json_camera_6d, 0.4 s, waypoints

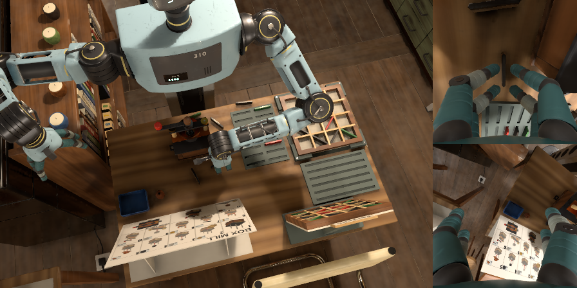R -423 33 939, 2 36 93, 73 -64 23, 112, tips 19 -66 131, 19 66 131, -19 66 131, -19 -66 131. L 11 62 1252, -1 28 96, -35 -90 26, 14, tips 19 15 131, 19 -15 131, -19 -15 131, -19 15 131. Base. Camera 1232, -2 -36 -93
{"right": {"position": [-0.423, 0.033, 0.939], "rotation": [-0.684, -0.675, 0.275, 0.729, -0.644, 0.231], "gripper": 0.112, "thumb": [0.019, -0.066, 0.131], "index": [0.019, 0.066, 0.131], "middle": [-0.019, 0.066, 0.131], "ring": [-0.019, -0.066, 0.131]}, "left": {"position": [0.011, 0.062, 1.252], "rotation": [-0.938, 0.330, -0.106, -0.347, -0.901, 0.260], "gripper": 0.014, "thumb": [0.019, 0.015, 0.131], "index": [0.019, -0.015, 0.131], "middle": [-0.019, -0.015, 0.131], "ring": [-0.019, 0.015, 0.131]}, "base": [0.000, 0.000, 0.000]}

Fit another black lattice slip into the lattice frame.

{"right": {"position": [-0.423, 0.033, 0.939], "rotation": [-0.684, -0.675, 0.275, 0.729, -0.644, 0.232], "gripper": 0.112, "thumb": [0.019, -0.066, 0.131], "index": [0.019, 0.066, 0.131], "middle": [-0.019, 0.066, 0.131], "ring": [-0.019, -0.066, 0.131]}, "left": {"position": [0.013, 0.062, 1.253], "rotation": [-0.938, 0.330, -0.107, -0.347, -0.901, 0.260], "gripper": 0.014, "thumb": [0.019, 0.015, 0.131], "index": [0.019, -0.015, 0.131], "middle": [-0.019, -0.015, 0.131], "ring": [-0.019, 0.015, 0.131]}, "base": [0.000, 0.000, 0.000]}
